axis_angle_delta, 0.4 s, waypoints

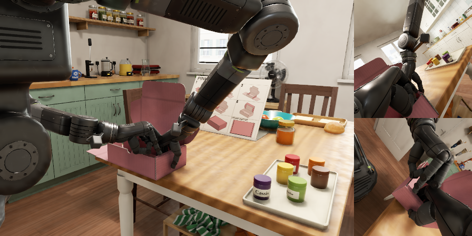R 410 -86 29, 17 0 -98, -13 99 -2, 5, tips 15 39 123, 22 61 124, 4 58 123, -13 57 120, -27 59 109. L 363 -76 84, 53 -38 -76, -61 45 -65, 0, tips 21 -44 80, 18 -46 124, 6 -43 74, -10 -40 66, -22 -39 59. Base. Camera -186 -553 353, 78 58 -22, 60 -80 1

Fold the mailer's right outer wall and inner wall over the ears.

right position: -0.1 0.0 0.1; rotation: -0.95 -0.24 -0.20 0.3; gripper: 0.0; thumb: 0.0 0.2 0.0; index: -0.1 -0.2 0.0; middle: 0.0 -0.2 0.0; ring: 0.0 0.1 0.1; little: 0.0 0.0 0.0
left position: 0.1 0.0 -1.3; rotation: 0.49 0.87 0.03 0.9; thumb: 0.1 0.0 0.0; index: -0.1 -0.4 0.1; middle: 0.0 0.1 -0.1; ring: 0.0 0.0 0.0; little: 0.0 0.0 0.0
base: 0.0 0.0 0.0
